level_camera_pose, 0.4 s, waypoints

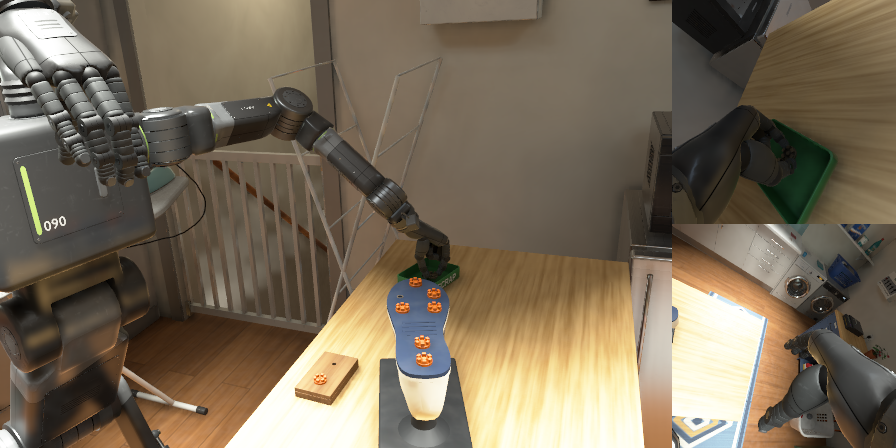R -230 121 527, 0 100 0, 78 0 -62, 96, tips 15 -12 123, 21 106 124, 4 106 125, -13 107 122, -28 104 102. L 191 606 1245, 0 100 0, -96 0 -28, 7, tips 15 -32 124, 15 -63 125, 6 -45 63, -10 -43 56, -22 -41 51. Base. Camera 1480, -2 35 94, 100 6 0
R443530382500600500578500438096t500500500i500500500m500500500r500500500l500500500 L548652561500600500404500472007t500500500i500500500m500500500r500500500l500500500 B500500500

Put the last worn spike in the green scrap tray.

L548655561500600500404500472011t500503500i500497500m500499501r500501501l501500501
